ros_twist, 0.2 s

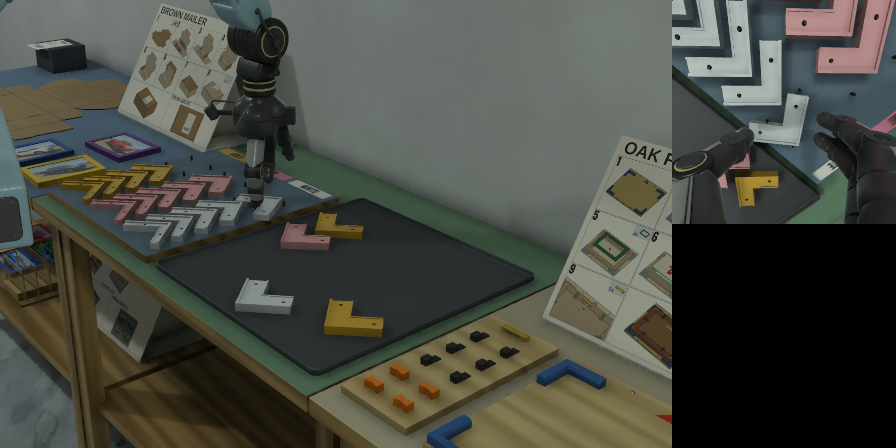R 620 351 69, 1 3 -100, 51 86 4, 79, tips 0 -52 176, 30 50 178, 0 50 178, -30 123 159. Base. Camera 117 -1204 693, 36 85 -40, 92 -39 1

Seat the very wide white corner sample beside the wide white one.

twist: {linear: {x: -0.008, y: -0.012, z: -0.002}, angular: {x: 0.00, y: 0.00, z: -0.12}}
gripper: {position: 0.088}
thumb: {thumb_x: 0.000, thumb_y: -0.022, thumb_z: 0.000}
index: {index_x: 0.000, index_y: 0.022, index_z: 0.000}
middle: {middle_x: 0.000, middle_y: 0.023, middle_z: 0.000}
ring: {ring_x: 0.000, ring_y: 0.000, ring_z: 0.000}
cmd_vel: {linear: {x: 0.000, y: 0.000}, angular: {z: 0.00}}
